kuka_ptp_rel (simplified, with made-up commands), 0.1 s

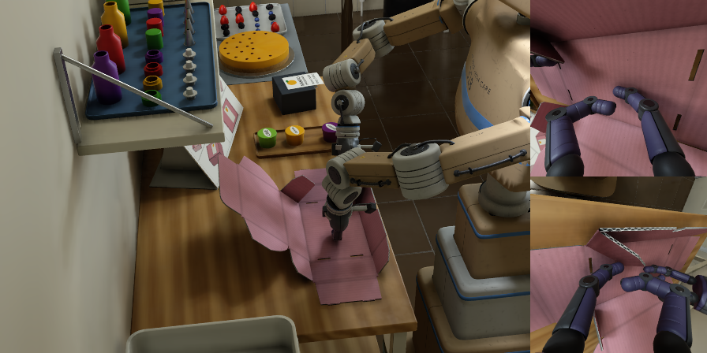R joints 60 30 -75 96 -61 -15 51, 385 -76 40, 9 50 -86, -5 87 50, 0, tips 0 0 146, 0 11 108. L joints 80 9 -110 68 -43 11 61, 434 31 16, 0 -43 -90, 3 90 -43, 0, tips 0 0 146, 0 -12 108. Torso joints 528. Base. Camera 659 1455 1237, -4 -81 -59, -99 9 -6

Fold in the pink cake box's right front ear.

R: PTP_REL {A1 -0.66, A2 -0.39, A3 -0.29, A4 0.47, A5 0.44, A6 -0.98, A7 0.25}
L: GRIP(11.8)
